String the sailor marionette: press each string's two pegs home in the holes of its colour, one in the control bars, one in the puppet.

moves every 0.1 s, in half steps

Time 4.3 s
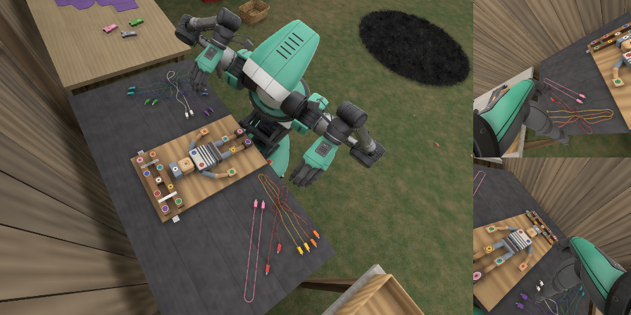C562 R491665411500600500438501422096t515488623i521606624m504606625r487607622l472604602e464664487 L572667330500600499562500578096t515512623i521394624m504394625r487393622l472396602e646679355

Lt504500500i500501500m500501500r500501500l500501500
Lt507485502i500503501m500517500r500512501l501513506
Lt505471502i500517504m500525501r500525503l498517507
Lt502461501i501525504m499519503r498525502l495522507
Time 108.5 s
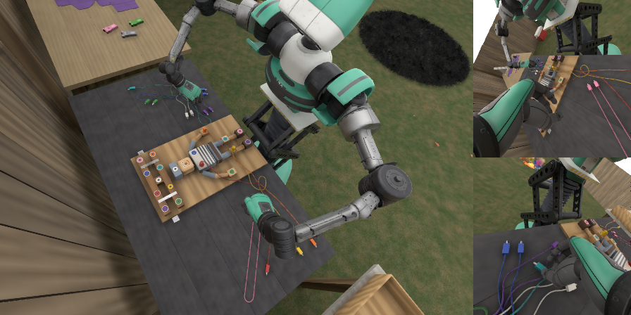C562 R473728446505599516595500469009t521530625i521564625m505544616r491532567l480535561e481640504 L532679294480598499504500400009t521470624i521437625m505456616r491467567l480466560e614635303

R492478476555500481500e450494390
R489488473555500481500
R491504477549500484500
R492516483537500488500
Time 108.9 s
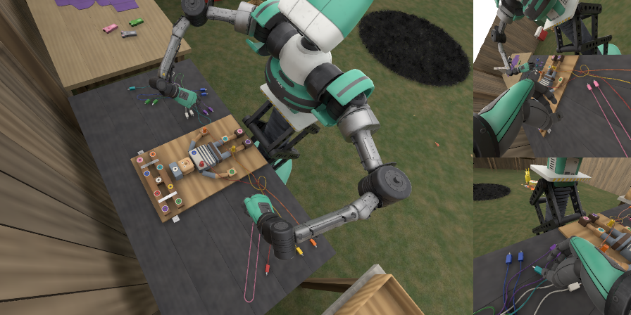C562 R471725443516587546595499469009t521530625i521564625m505544616r491532567l480535561e472641483 L532679294480598499504500400009t521470624i521437625m505456616r491467567l480466560e614635302

R493520486523500494500
R495516489511500498500
hold
hold
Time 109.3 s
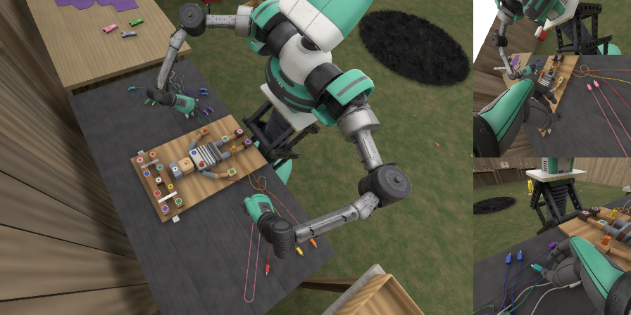C562 R470728441520579559595500469009t521530625i521564625m505544616r491532567l480535561e471644474 L532679294480598499504500400009t521470624i521437625m505456616r491467567l480466560e614635302

hold
R496506509500510500500
R492514519500520500500
R496522524500524500500
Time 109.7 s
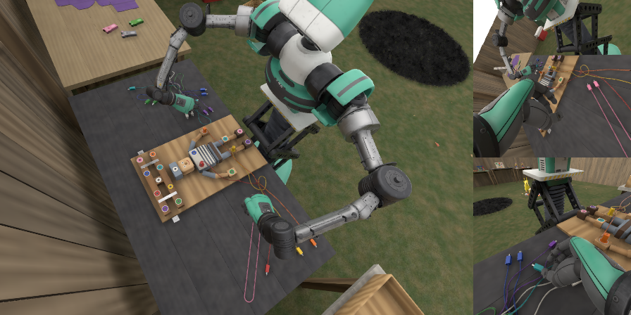C562 R470729442522579558594500465009t521530625i521564625m505544616r491532567l480535561e472645476 L532679294480598499504500400009t521470624i521437625m505456616r491467567l480466560e614635302

R502524523500518500500
R507524519500510500500
R507522514
R506516509
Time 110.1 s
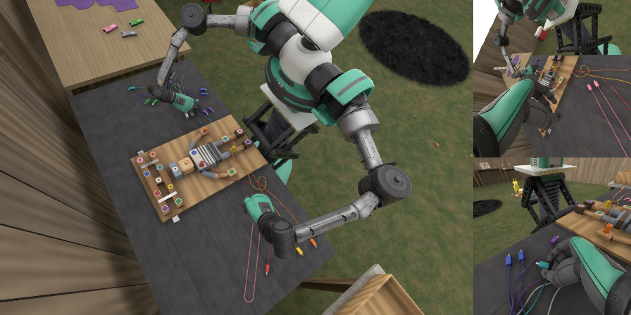C562 R471734446528579555589500455009t521530625i521564625m505544616r491532567l480535561e472647479 L532679294480598499504500400009t521470624i521437625m505456616r491467567l480466560e614635302

R504510508
hold
R502504504r500501499
Rm500501500r501501499l500499500
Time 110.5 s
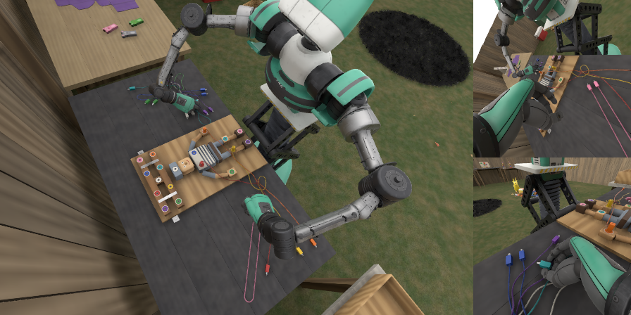C562 R471735447528579555589500455008t521530625i521564625m505544616r491533567l480534560e472647480 L532679294480598499504500400009t521470624i521437625m505456616r491467567l480466560e614635302

Rm500501501r501501499
Rm500502501
Rm500501501r500501500
Rt500505500i500496500r500500501l501501501
Rm500500501r499499502l502502501
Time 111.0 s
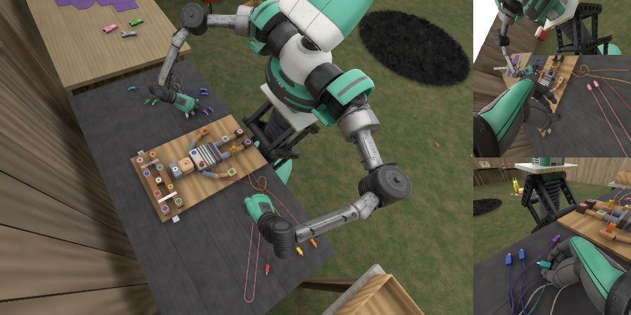C562 R471735447528579555589500455009t521531625i521564625m505545616r491534566l480533560e472647480 L532679294480598499504500400009t521470624i521437625m505456616r491467567l480466560e614635302

Ri500496500r499499503
Ri500496500r498499502
Rt499503500
Rt499504500i500496500r499500498
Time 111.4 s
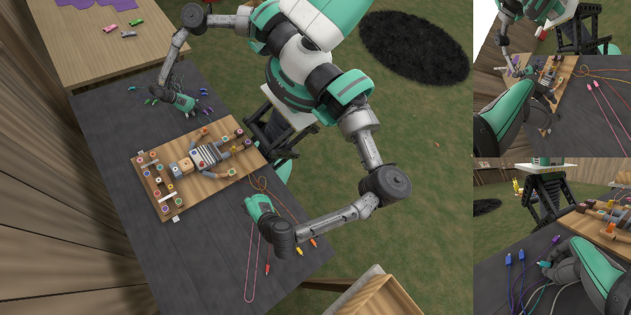C562 R471735447528579555589500455003t521534625i521560626m505544616r490532570l481535561e472647480 L532679294480598499504500400009t521470624i521437625m505456616r491467567l480466560e614635302

Rt500506500i500495499r501501497l500499500
Rt501507499i500493498m500501501r502500496l500498499
Rt502507498i500493498r502500496
Rt502508497m500502501r502501496l500498500
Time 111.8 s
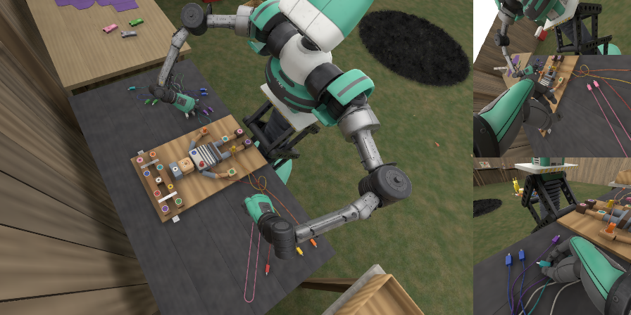C562 R471735447528579555589500455001t522535626i522559626m505544616r491532566l480533560e472647480 L532679294480598499504500400009t521470624i521437625m505456616r491467567l480466560e614635302

hold
hold
hold
R500480500500500500500
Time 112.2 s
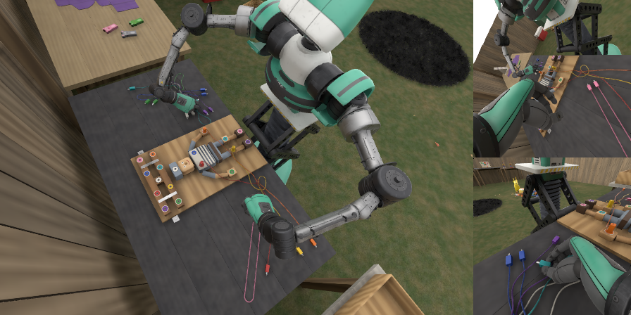C562 R472735447527579555590500455001t523536625i522559627m505545616r492534564l480532560e472647480 L532679294480598499504500400009t521470624i521437625m505456616r491467567l480466560e614635302

R504454498496496502500
R513426487483482508500t498500499i499498499m500499499r498499504l501502500
R523412479468466512500t496500499i498498499r498499503
R531404470455456514500
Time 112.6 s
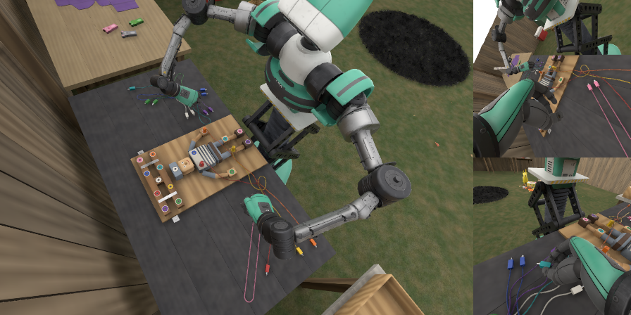C562 R474721443515588545595500470003t520534625i520559626m505545616r491533567l480534560e474640488 L532679294480598499504500400009t521470624i521437625m505456616r491467567l480466560e614635302

R538404465449452512500t500503499i499497499e518452553
R543412457447450508500t501505499i500496498
R549422448447448504500t502506499i501495498
R552444439449448497500
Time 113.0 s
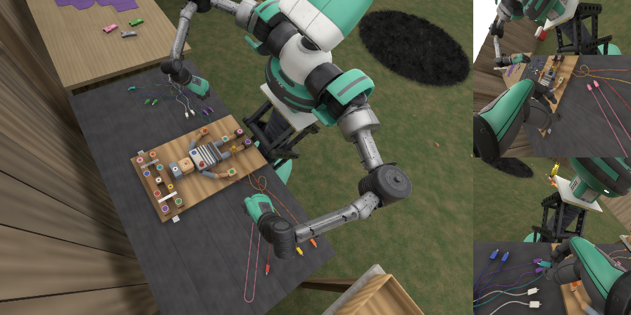C562 R482704433499599512600501505002t521535625i521559626m505545616r491533567l480534560e477632497 L532679294480598499504500400009t521470624i521437625m505456616r491467567l480466560e614635302

R556466429448450492500
R559490421448450488500
R559508421449450483500
R557522420449450479500
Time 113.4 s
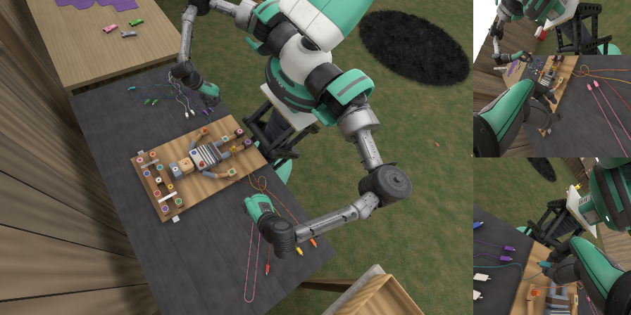C562 R494703416510597478592500539002t521535625i521559626m505545616r491533567l480534560e475633493 L532679294480598499504500400009t521470624i521437625m505456616r491467567l480466560e614635302

R555532424450450474500e481528445
R551540423453450469500
R550544425459450468500
R543540430465456470500
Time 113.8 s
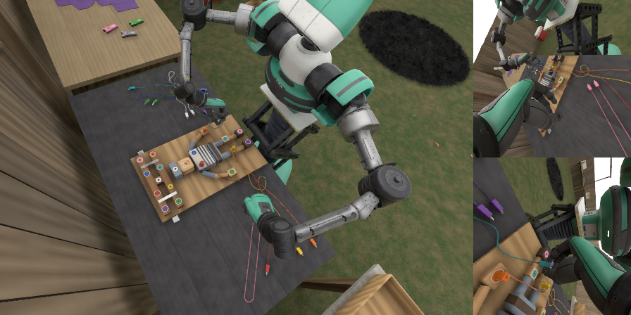C562 R505710400540582459573499568002t521535625i521559626m505545616r491533567l480534560e472640480 L532679294480598499504500400009t521470624i521437625m505456616r491467567l480466560e614635302

R536536442472464474500
R529528457479476481500
R522520467488486490500
R514516483494494494500
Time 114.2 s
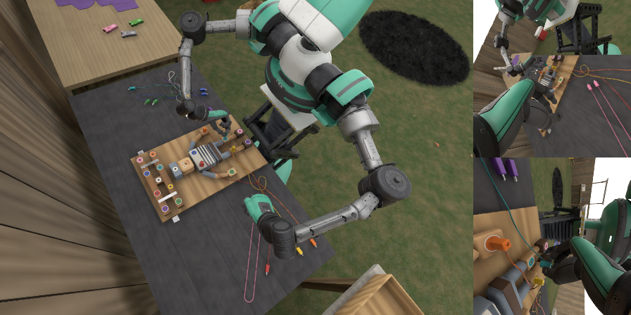C562 R511715391555571456562500579002t521535625i521559626m505545616r491533567l480534560e472649468 L532679294480598499504500400009t521470624i521437625m505456616r491467567l480466560e614635302

R504514493498498499500
R499510502
hold
hold
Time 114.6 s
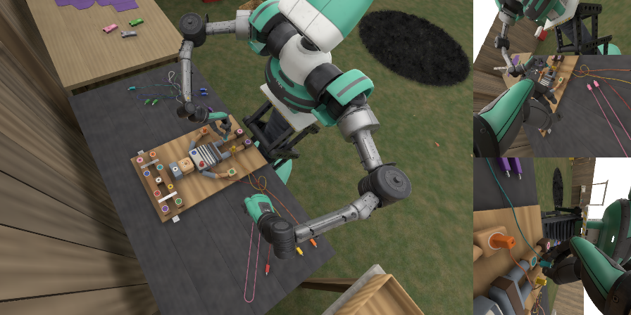C562 R511717391556571456562500579002t521535625i521559626m505545616r491533567l480534560e472650467 L532679294480598499504500400009t521470624i521437625m505456616r491467567l480466560e614635302

hold
hold
R502504501
R501510503
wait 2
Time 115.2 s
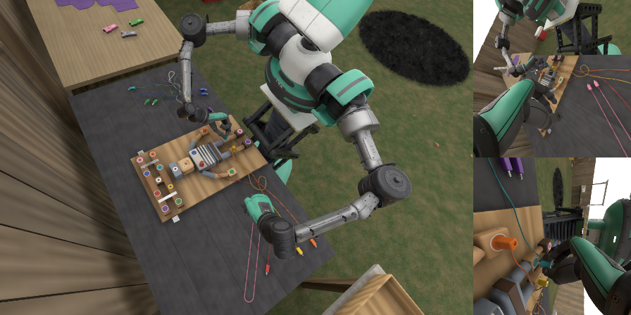C562 R512718391556571456562500579002t521535625i521559626m505545616r491533567l480534560e472650467 L532679294480598499504500400009t521470624i521437625m505456616r491467567l480466560e614635302

hold
R502502501
R502506501
R502510501
R500510500
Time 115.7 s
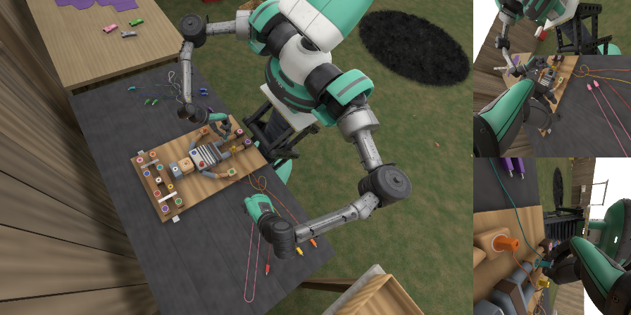C562 R512719391556571456562500579002t521535625i521559626m505545616r491533567l480534560e472651467 L532679294480598499504500400009t521470624i521437625m505456616r491467567l480466560e614635302

R496510502t501502500i499497499
R492510502i499496500
Rt501504500
Rt502506498i500495499
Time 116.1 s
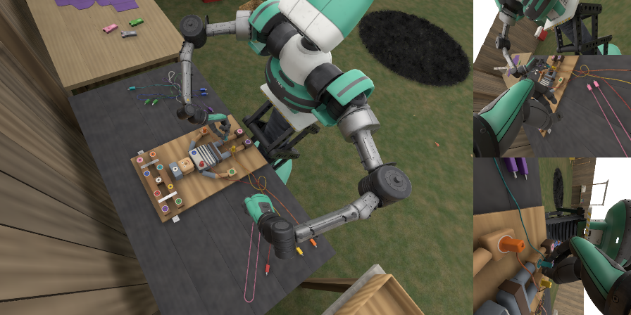C562 R511720392556571456562500579002t521534626i521559626m505543614r491533567l480534560e472652466 L532679294480598499504500400009t521470624i521437625m505456616r491467567l480466560e614635302

Rt502508498i500494498
Rt502508497i501496499
hold
Rt503493499i500504500
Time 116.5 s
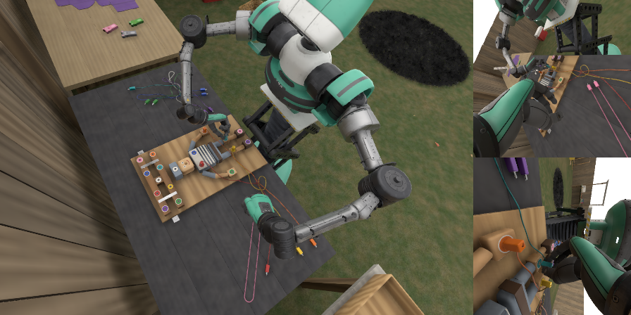C562 R511720392556571456562500579001t522535625i522559627m505543614r491533567l480534560e472652466 L532679294480598499504500400009t521470624i521437625m505456616r491467567l480466560e614635302

Rt504492499i498504500
Rt505490500i498504500
Rt500495500m500502502
Rt497501500i501501499
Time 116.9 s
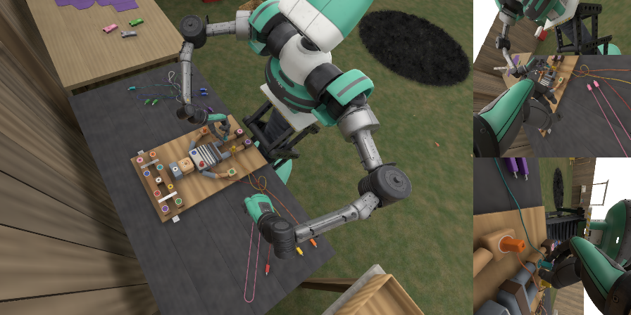C562 R511721392556571456562500579012t527525624i520563627m505542614r491533567l480534560e472652466 L532679294480598499504500400009t521470624i521437625m505456616r491467567l480466560e614635302

Rt495504500
Rt497504500
Rt498503500
hold
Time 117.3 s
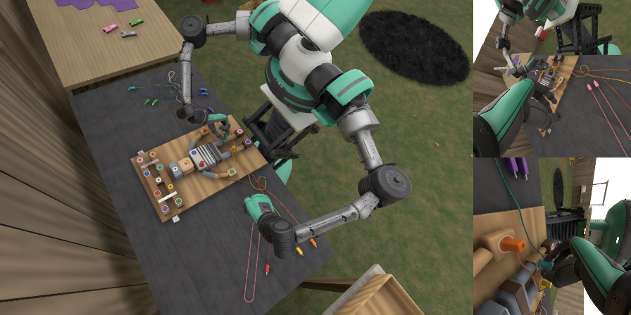C562 R511721392556571456562500579008t522530624i521563626m505542614r491533567l480534560e472652466 L532679294480598499504500400009t521470624i521437625m505456616r491467567l480466560e614635302

hold
R501506503
R499510504
R501512506
R501514503m499505505
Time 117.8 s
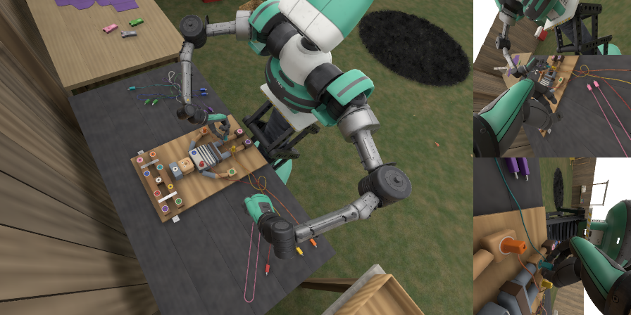C562 R511721392556571456562500579007t522530624i521563626m505540612r491533567l480534560e472652467 L532679294480598499504500400009t521470624i521437625m505456616r491467567l480466560e614635302

R502514501m499509509
R502516501m498513511
R503518502m498517511
R503520502m499518511
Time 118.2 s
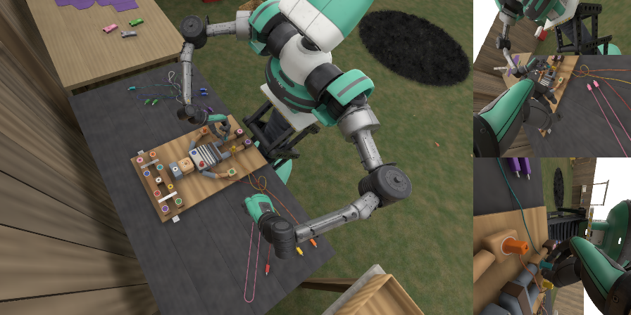C562 R511722392556570456562501579008t521530624i521563626m505543615r491533567l480534560e472652467 L532679294480598499504500400009t521470624i521437625m505456616r491467567l480466560e614635302

R505520503m501519511
R508522503m502520511
hold
R503518502m501521511
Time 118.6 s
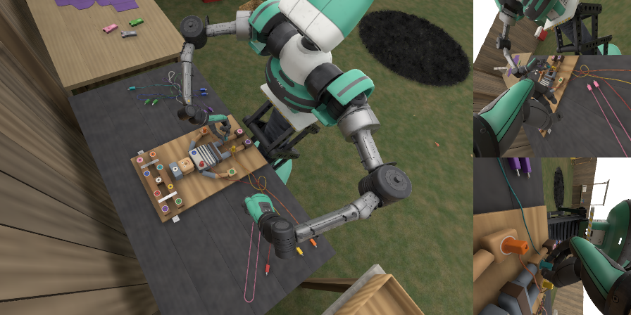C562 R512722392556570455562501579008t522530624i521563626m505543614r491533567l480534560e472653467 L532679294480598499504500400009t521470624i521437625m505456616r491467567l480466560e614635302

R493500503m499521512
R489480502m497520511
R492480502m495516510
R497488501m497501502
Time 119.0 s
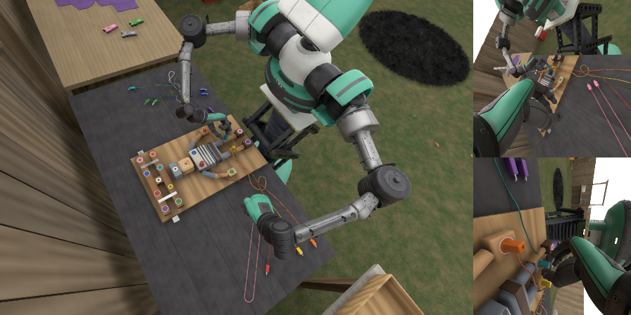C562 R510720392556571456562500579017t522530624i521564626m502562625r491533567l480534560e472651467 L531679294480598499504500400009t521470624i521437625m505456616r491467567l480466560e614635302

Rm502487494
R500498500m504485492
Rm503489493
R496490507500502500500
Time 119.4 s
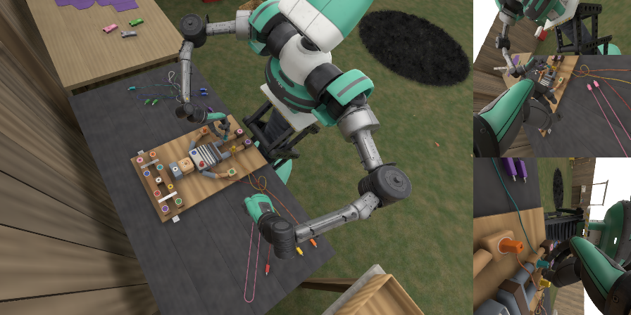C562 R510719392556571456562500579010t521530624i521564626m505548619r491533567l480534560e472651467 L532679294480598499504500400009t521470624i521437625m505456616r491467567l480466560e614635302

R487476520502504501500e498478525
R480464534507516507500
R477462545514532514500
R478470555523548520500
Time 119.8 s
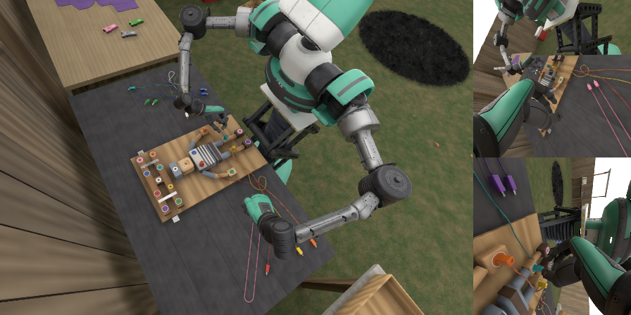C562 R506714398547575454570500571009t521530624i521564626m505545616r491533567l480534560e472646476 L532679294480598499504500400009t521470624i521437625m505456616r491467567l480466560e614635302

R478480559529556521500
R476488561532558521500
R474492562534560518500
R474496562536560514500
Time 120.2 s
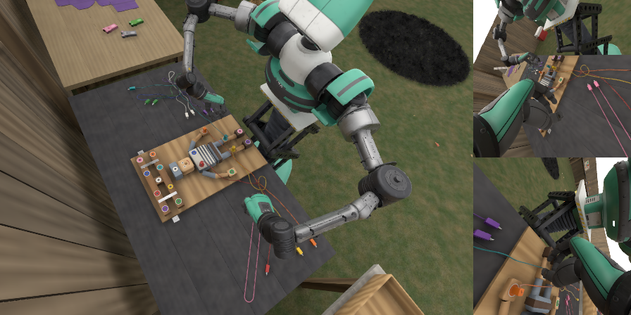C562 R500711410517589459592500539009t521531624i521564626m505545616r491533567l480534560e476639494 L532679294480598499504500400009t521470624i521437625m505456616r491467567l480466560e614635303

R472498561538560508500
R471500558540560505500
R469500558539562502500
R469504558539560499500
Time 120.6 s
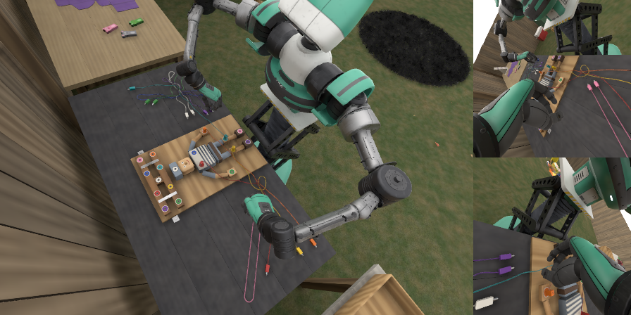C562 R495711421501597477600500503009t521531624i521564626m505545616r491533567l480534560e481637506 L532679294480598499504500400009t521470624i521437625m505456616r491467567l480466560e614635302

R469508558538560494500
R467514557538560489500
R465516556536560485500
R465522556535560483500
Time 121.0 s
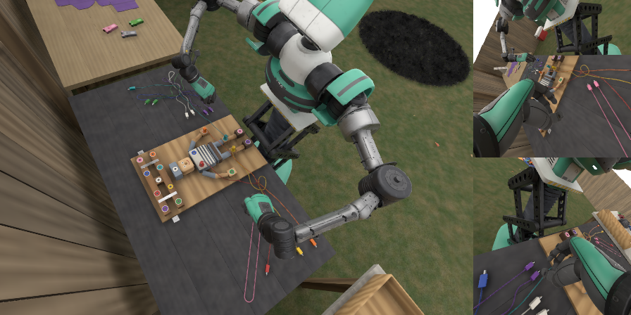C562 R487714435504600506590499457009t521531624i521564626m505545616r491533567l480534560e486638513 L532679294480598499504500400009t521470624i521437625m505456616r491467567l480466560e614635302

R465526556533560479500
R465530556531560475500
R464532555528560473500e508502510
R464534555524560470500
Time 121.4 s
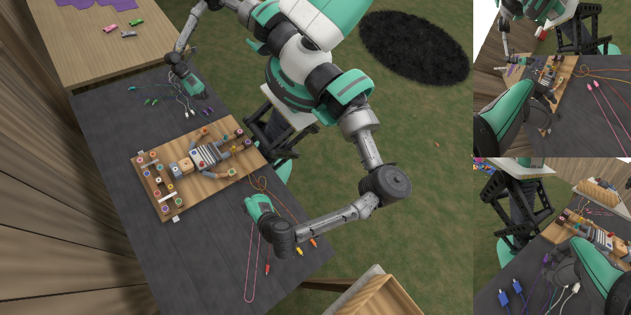C562 R482718446523595520569499427009t521531624i521564626m505545616r491533567l480534560e489639516 L532679294480598499504500400009t521470624i521437625m505456616r491467567l480466560e614635302

R463534557521560468500
R466532555518556469500
R471528548513548473500
R476524540507536478500
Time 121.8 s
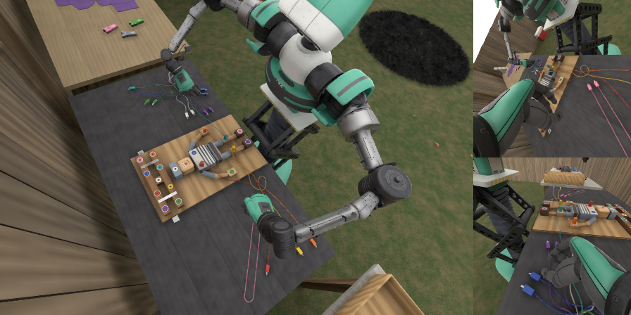C562 R476725457551584518534500406009t521531624i521564626m505545616r491533567l480534560e491641518 L532679294480598499504500400009t521470624i521437625m505456616r491467567l480466560e614635302

R482520534504524486500
R487514523503512492500
hold
R498502503500500500500
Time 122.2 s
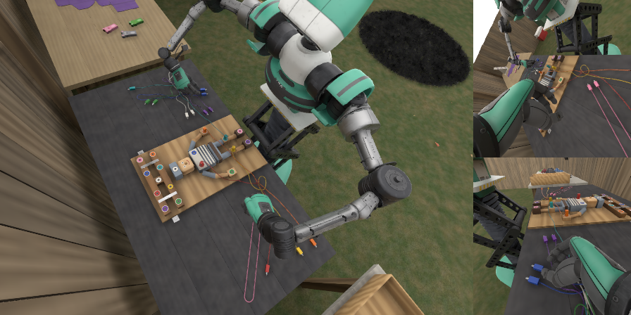C562 R473728462561578512520500402009t521531624i521564626m505545616r491533567l480534560e490642517 L532679294480598499504500400009t521470624i521437625m505456616r491467567l480466560e614635302

hold
hold
R515514503
R526530505
R529536507
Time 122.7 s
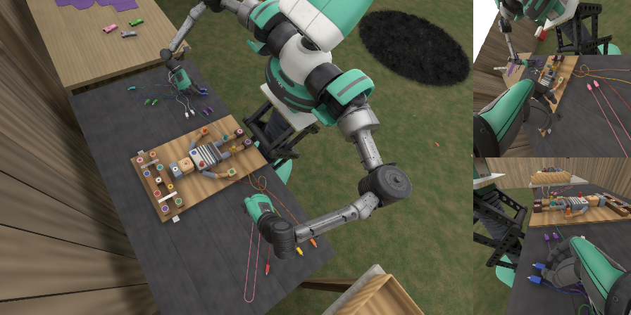C562 R476731463561579512520500402009t521531624i521564626m505545616r491533567l480534560e491643518 L532679294480598499504500400009t521470624i521437625m505456616r491467567l480466560e614635302

R523528505
R515518503
R509510501
R504506501
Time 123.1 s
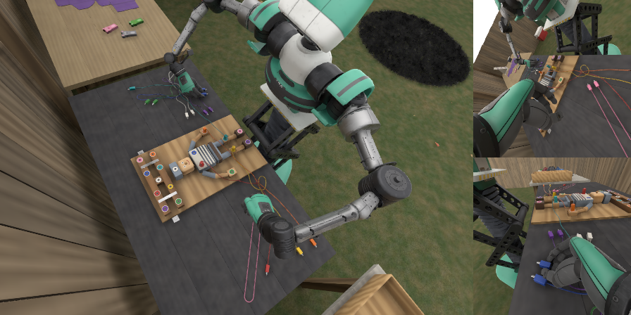C562 R479735464560579512520500402008t521531624i521564626m505544615r491533567l480534560e491643518 L532679294480598499504500400009t521470624i521437625m505456616r491467567l480466560e614635302

hold
hold
hold
Rt500505500i500496500
hold
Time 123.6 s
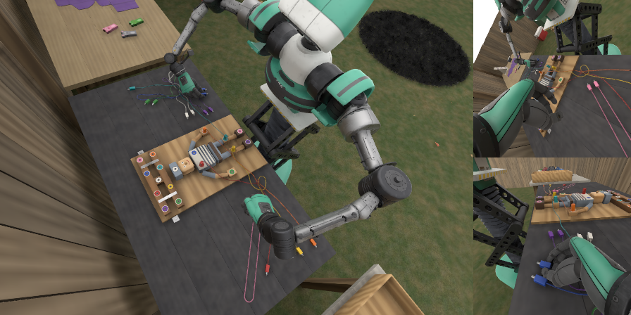C562 R479735464560579512520500402005t522533624i521562626m505543615r491533567l480534560e491643518 L532679294480598499504500400009t521470624i521437625m505456616r491467567l480466560e614635302

Ri500496500
Ri500496500
Rt499503501
Rt499505500i500495499
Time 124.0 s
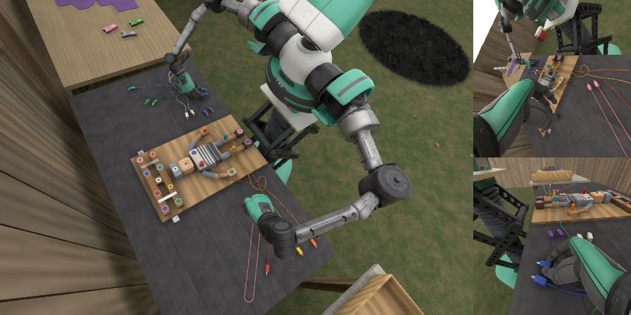C562 R479735464560579512520500402002t521534625i521560626m505543615r491533567l480534560e491643518 L532679294480598499504500400009t521470624i521437625m505456616r491467567l480466560e614635302

Rt500506500i500493498
Rt501506498i500492497
Rt501507498i499492497
Rt502507497i499492497
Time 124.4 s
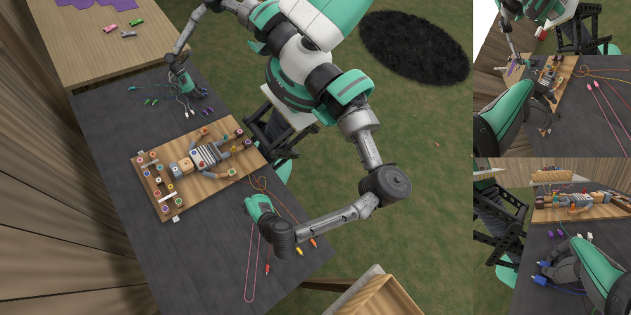C562 R479735464560579512520500402001t522535626i521559626m505543615r491533567l480534560e491643518 L532679294480598499504500400009t521470624i521437625m505456616r491467567l480466560e614635302

Rt502507496i498492497
Rt502506496
Rt502507496
R502490501500498500500t502508498i500492498
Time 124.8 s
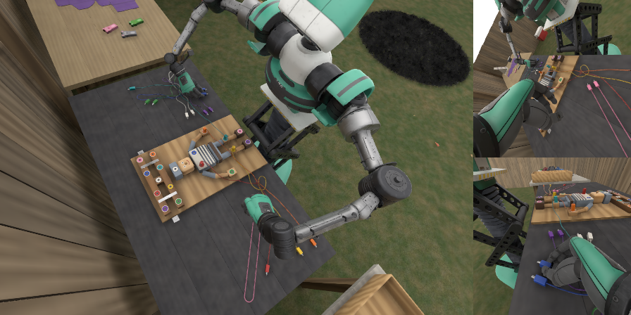C562 R479735464560579512520500402001t523535623i520558625m505543615r491533567l480534560e491643518 L532679294480598499504500400009t521470624i521437625m505456616r491467567l480466560e614635302

R502468497501496503500
R503440478498486511500
R503422452492468523500
R505412427487452534500
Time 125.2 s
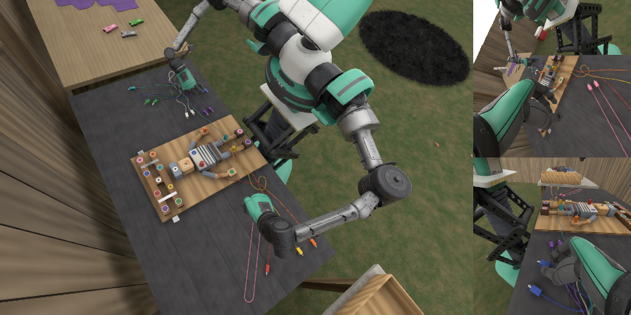C562 R479723458549585517534499406001t525535624i520558626m505544616r491533567l480534560e494641521 L532679294480598499504500400009t521470624i521437625m505456616r491467567l480466560e614635302

R507412413481444540500
R507412406476440540500
R507416406472440539500
R506422403467440536500
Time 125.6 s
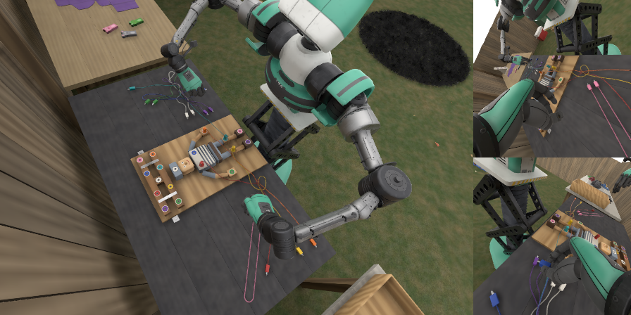C562 R479709441520596517565500424001t525535624i520558626m505545616r491533567l480534560e490638517 L532679294480598499504500400009t521470624i521437625m505456616r491467567l480466560e614635302

R506430401465440532500
R506444393461438527500
R502462388459440523500
R499480385455440518500
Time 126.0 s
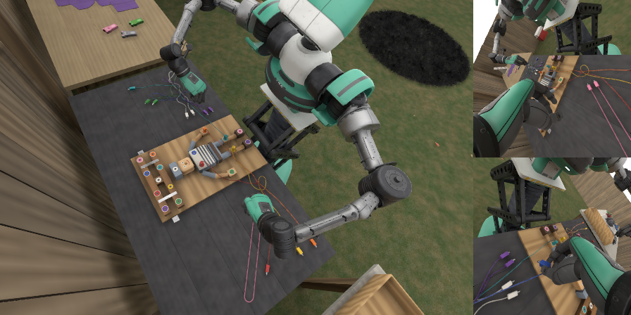C562 R479697416496599491593500463001t525535624i520558626m505545616r491533567l480534560e482635506 L532679294480598499504500400009t521470624i521437625m505456616r491467567l480466560e614635302

R499492382453440512500e456498414
R497502381451440509500
R494506381452440504500
R492518385452440500500
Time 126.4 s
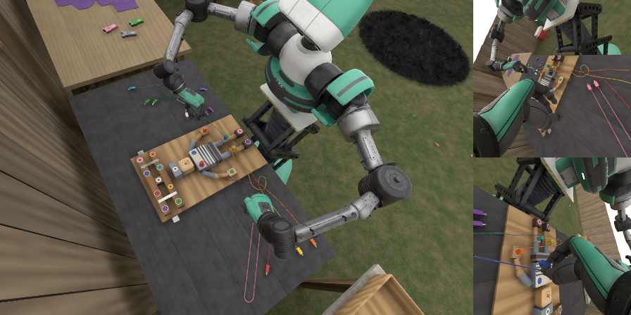C562 R478697391502591458600499504001t525535624i520558626m505545616r491533567l480534560e473637488 L532679294480598499504500400009t521470624i521437625m505456616r491467567l480466560e614635302

R492538389451438494500
R492556404455444492500
R493564423461452491500
R494558448471464493500
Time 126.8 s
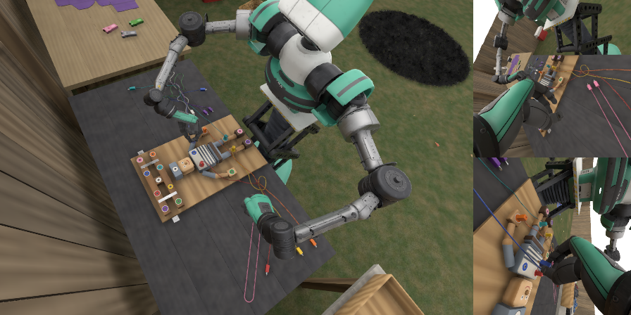C562 R477707373527575440592499540001t525535624i520558626m505545616r491533567l480534560e472648465 L532679294480598499504500400009t521470624i521437625m505456616r491467567l480466560e614635302

R496548466482478495500
R499534480491490496500
R500524493496496499500
R498514499
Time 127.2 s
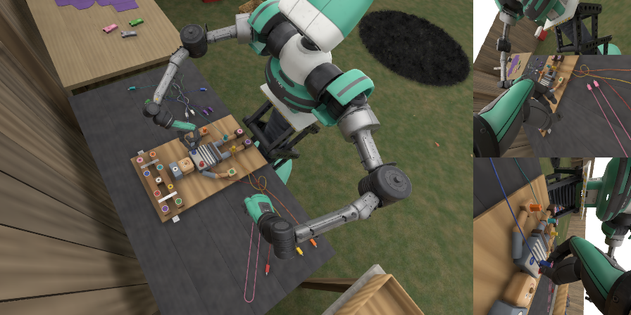C562 R477714369534570437588500547001t525535624i520558626m505545616r491533567l480534560e474654456 L532679294480598499504500400009t521470624i521437625m505456616r491467567l480466560e614635302

R499508502
R500502500
hold
hold
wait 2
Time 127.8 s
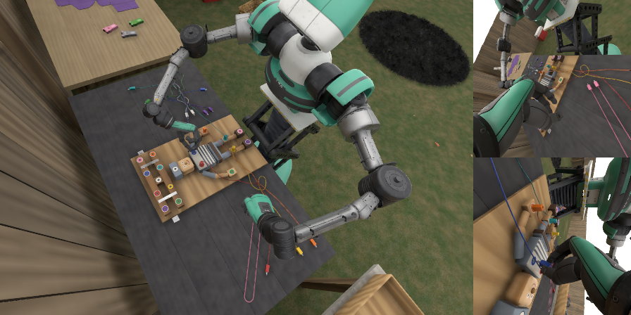C562 R477714369533570437588500547001t525535624i520558626m505545616r491533567l480534560e474654456 L532679294480598499504500400009t521470624i521437625m505456616r491467567l480466560e614635302

R497506501
R497510501
R497510501
hold
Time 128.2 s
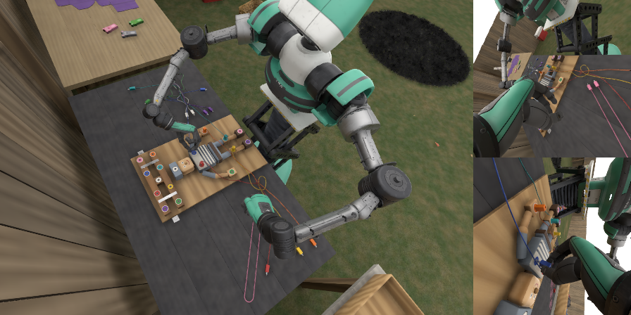C562 R477716369533570437588500547001t525535624i520558626m505545616r491533567l480534560e474655455 L532679294480598499504500400009t521470624i521437625m505456616r491467567l480466560e614635302

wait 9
R503500499
R503502499
R503506499
R500508500
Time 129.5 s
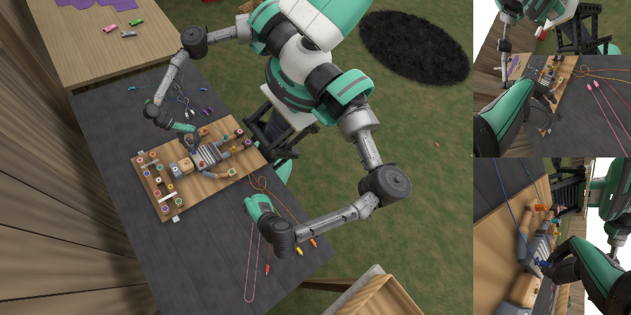C562 R477716369533570437588500547001t525535624i520558626m505545616r491533567l480534560e474655455 L532679294480598499504500400009t521470624i521437625m505456616r491467567l480466560e614635302

R500508500
R504510505
R506512509
hold
